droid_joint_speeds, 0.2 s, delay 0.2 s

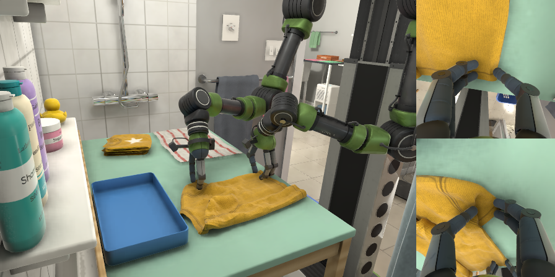R joints -15 20 83 35 -83 120, 582 -18 819, 0 0 -100, -22 -98 0, 28, tips 0 -23 145, 12 22 146, -12 22 146. L joints -28 -8 117 32 -84 130, 371 -1 819, 0 0 -100, 13 -99 0, 26, tips 0 22 145, 12 -21 147, -12 -21 146. Torso joints 602. Base. Camera 895 693 1238, -41 -85 -34, -91 42 3

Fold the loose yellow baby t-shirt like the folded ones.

[0.00, 0.01, -0.03, 0.00, 0.01, -0.01, 0.76, 0.000, -0.009, 0.003, 0.000, 0.000, 0.000, 0.000, 0.000, 0.000, 0.00, 0.02, 0.00, 0.00, -0.01, 0.01, 0.79, 0.000, 0.000, 0.000, 0.000, 0.000, 0.000, 0.000, 0.000, 0.000, -0.002, 0.000, 0.000, 0.00]
